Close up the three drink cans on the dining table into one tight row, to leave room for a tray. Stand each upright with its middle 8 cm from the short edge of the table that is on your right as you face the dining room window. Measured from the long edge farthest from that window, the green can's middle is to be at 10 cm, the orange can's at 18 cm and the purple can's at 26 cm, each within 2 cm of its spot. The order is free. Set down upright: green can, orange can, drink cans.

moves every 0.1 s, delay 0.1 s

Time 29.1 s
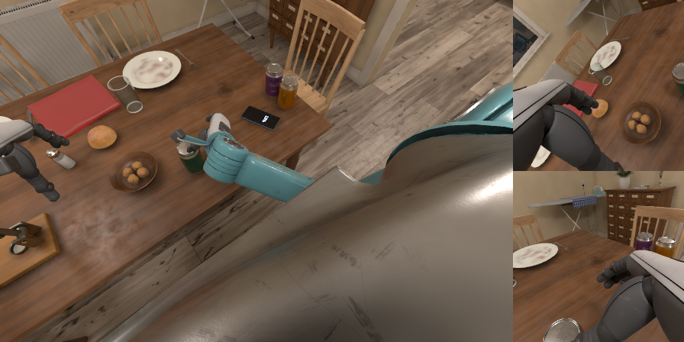C562 R459616338436571529541499591090t515494624i521599625m504599625e547606285 L405585298500600500529500404096t515512623i521394624m504394625e386570215

R494509495e499500501
hold
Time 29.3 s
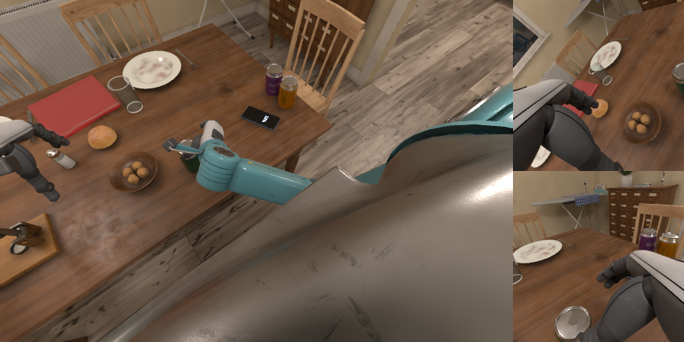C562 R456618336435571528540500592090t515494624i521599625m504599625e546606287 L405585298500600500529500404096t515512623i521394624m504394625e386570215

R500501500500500500500
hold
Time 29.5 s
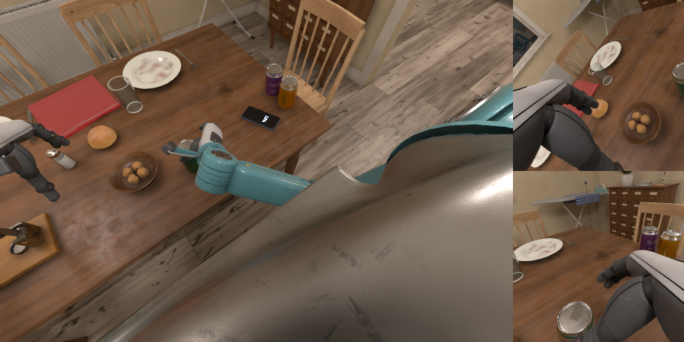C562 R455619335435571528540500592090t515494624i521599625m504599625e546606287 L405585298500600500529500404096t515512623i521394624m504394625e386570215

hold
R497507501t500502500i500498500m500498500
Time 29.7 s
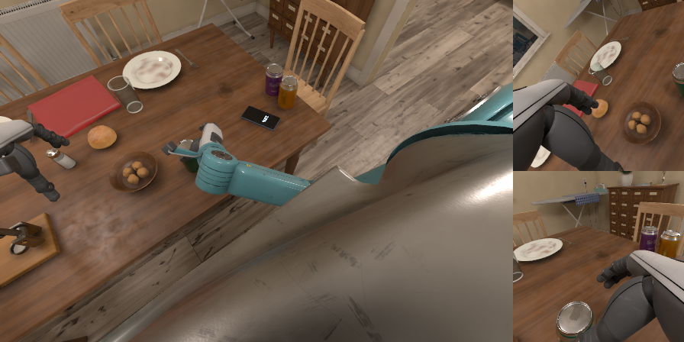C562 R455619335435571528540500592090t515494624i521599625m504599625e546606286 L405585298500600500529500404096t515512623i521394624m504394625e386570215

R493515503t500505501e499498508
R490523504t500502500e498497514
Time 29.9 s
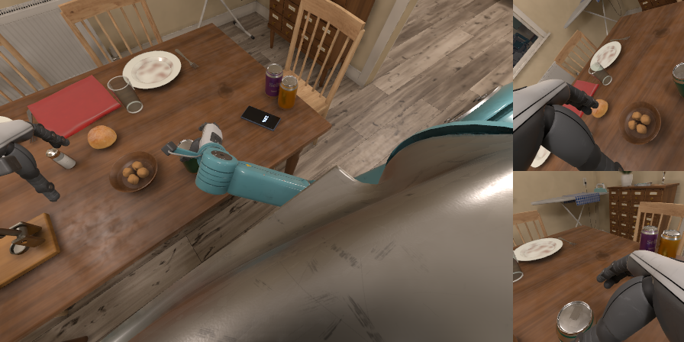C562 R455620335435571528540500592089t515495624i521599626m504599625e545606286 L405585298500600500529500404096t515512623i521394624m504394625e386570215

R489528505e495498509
R489527504500499500500
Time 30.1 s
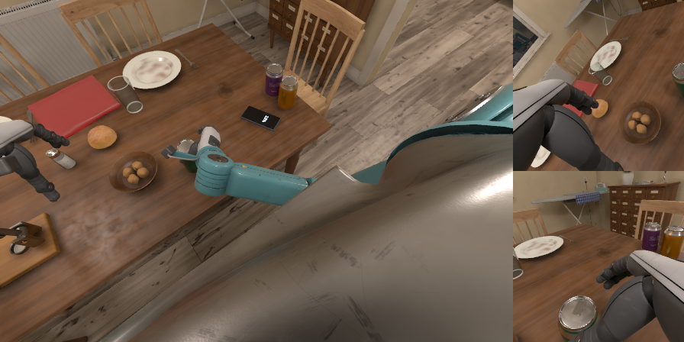C562 R453625336435571528540500592085t515497625i521597626m504598625e545605289 L405585298500600500529500404096t515512623i521394624m504394625e386570215

R490523503
R493517503
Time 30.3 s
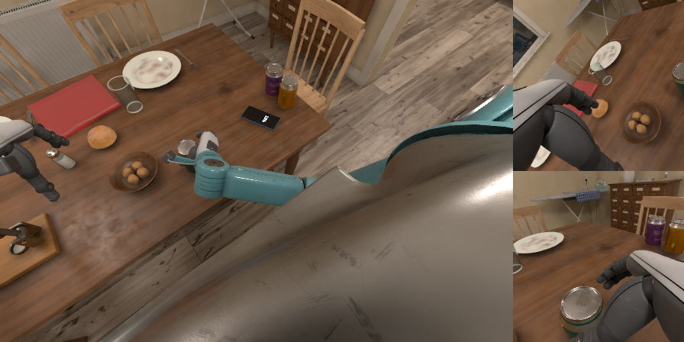C562 R450631337435571528539500592086t515497624i521597626m504598625e543605290 L405585298500600500529500404096t515512623i521394624m504394625e386570215

R495512503
R497506501
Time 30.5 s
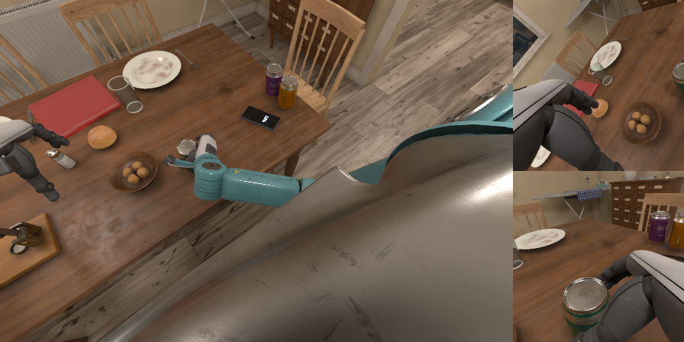C562 R449635338435571528539500592086t515497624i521597626m504598625e542605289 L405585298500600500529500404096t515512623i521394624m504394625e386570215

R499502500
hold
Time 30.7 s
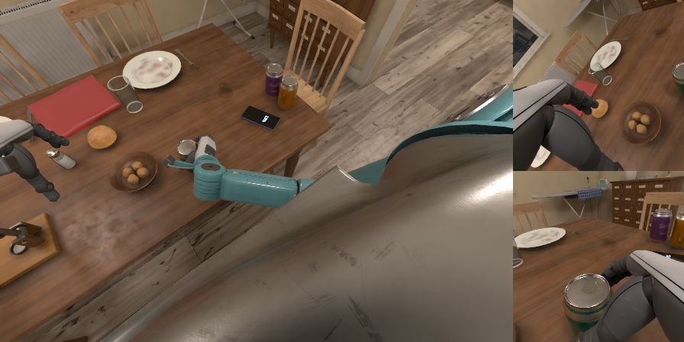C562 R448637338435571528539500592086t515497624i521597626m504598625e541605289 L405585298500600500529500404096t515512623i521394624m504394625e386570215

hold
Rt500506500i500495500m500494500
Rt500512500i500489500m500489500
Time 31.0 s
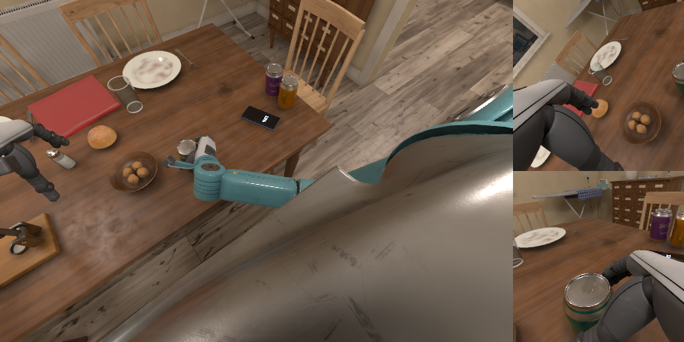C562 R448637338435571528539500592086t515497624i521597626m504598625e541605289 L405585298500600500529500404096t515512623i521394624m504394625e386570215

Rt500512500i500489500m500488500
Rt500512500i500489500m500488500
